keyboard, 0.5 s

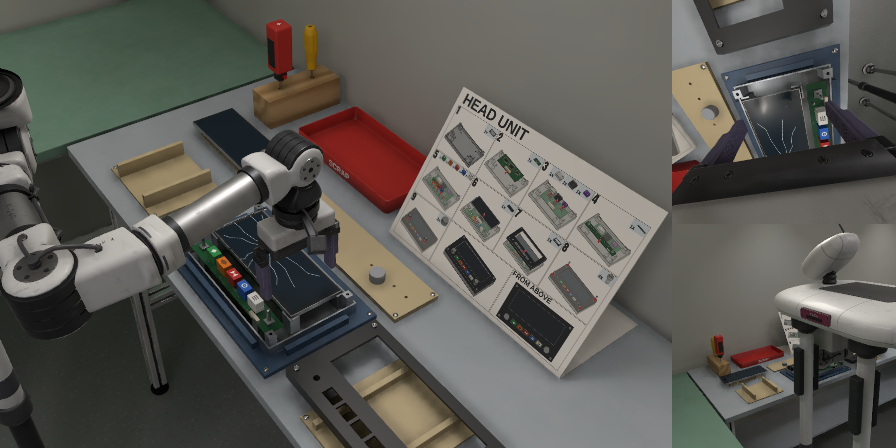R -52 847 863, 1 100 0, -81 0 -59, 110. Base. Camera 1804, 1 65 76, 100 -1 0

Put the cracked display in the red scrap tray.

> a27 f6 w66
